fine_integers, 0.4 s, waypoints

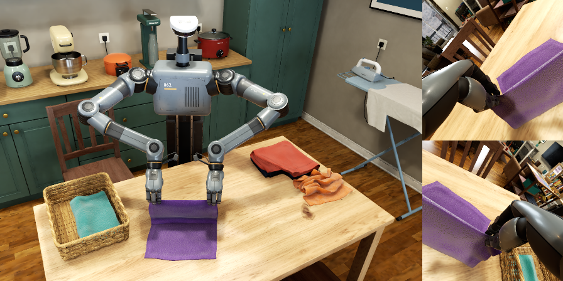R 561 -79 914, 0 -1 -100, 100 -1 0, 0, tips 16 36 125, 24 52 125, 6 52 125, -13 47 121. L 559 146 912, 1 0 -100, -100 1 -1, 0, tips 15 -37 124, 24 -52 125, 6 -52 124, -13 -48 121. Base. Camera 1690 103 1915, -85 3 -53, 1 100 3
56061,-7855,91368,22246,22119,-89,0,1629,3584,12461,2390,5211,12544,560,5238,12514,-1260,4749,12104,55915,14646,91155,-22092,22238,-109,0,1524,-3686,12401,2389,-5196,12535,560,-5241,12438,-1265,-4786,12057,0,0,0

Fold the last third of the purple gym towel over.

60061,-7891,90368,22200,22064,14,0,2212,7356,10663,2185,3095,11574,560,4149,11930,-1304,4738,12105,59915,14609,90155,-22090,22223,-133,0,2164,-7317,10603,2194,-2947,11440,560,-4207,11895,-1223,-4847,12045,-2,0,11
